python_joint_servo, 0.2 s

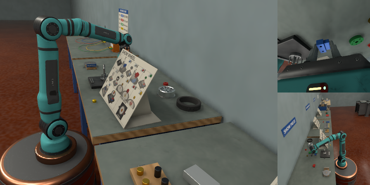R joints -44 -1 107 -21 87 126, 495 314 54, 9 -41 -91, 98 21 0, 38. Base. Camera 583 -1157 535, 0 92 -40, 100 1 4
arm.servo_j([-0.774, -0.009, 1.873, -0.361, 1.520, 2.198])
arm.gripper.move(0.038)
base.move(0.000, 0.000, 0.000)

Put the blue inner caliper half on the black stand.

arm.servo_j([-0.777, -0.032, 1.870, -0.372, 1.528, 2.144])
arm.gripper.move(0.027)
